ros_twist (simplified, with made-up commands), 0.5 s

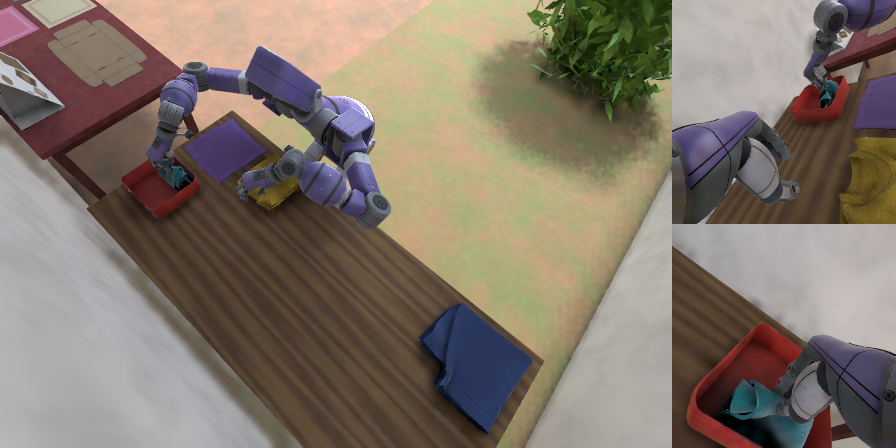R 591 -267 98, 3 0 -100, 100 0 3, 2, tips 7 31 124, 21 47 125, 1 50 127, -13 47 122. L 467 93 192, 15 -13 -98, -73 66 -20, 31, tips 15 -24 124, 21 -70 126, 4 -70 125, -12 -70 121. Base. Camera 774 669 1196, -37 -26 -89, -67 74 6

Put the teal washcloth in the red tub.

right_twist: {linear: {x: 0.067, y: 0.000, z: -0.043}, angular: {x: 0.00, y: 0.04, z: 0.00}}
right_gripper: {position: 0.000}
right_thumb: {thumb_x: 0.000, thumb_y: 0.000, thumb_z: 0.000}
right_index: {index_x: 0.000, index_y: 0.000, index_z: 0.000}
right_middle: {middle_x: 0.000, middle_y: 0.000, middle_z: 0.000}
right_ring: {ring_x: 0.000, ring_y: 0.000, ring_z: 0.000}
left_twist: {linear: {x: 0.000, y: 0.000, z: 0.000}, angular: {x: 0.00, y: 0.00, z: 0.00}}
left_gripper: {position: 0.031}
left_thumb: {thumb_x: 0.000, thumb_y: 0.000, thumb_z: 0.000}
left_index: {index_x: 0.000, index_y: 0.000, index_z: 0.000}
left_middle: {middle_x: 0.000, middle_y: 0.000, middle_z: 0.000}
left_ring: {ring_x: 0.000, ring_y: 0.000, ring_z: 0.000}
cmd_vel: {linear: {x: 0.000, y: 0.000}, angular: {z: 0.000}}
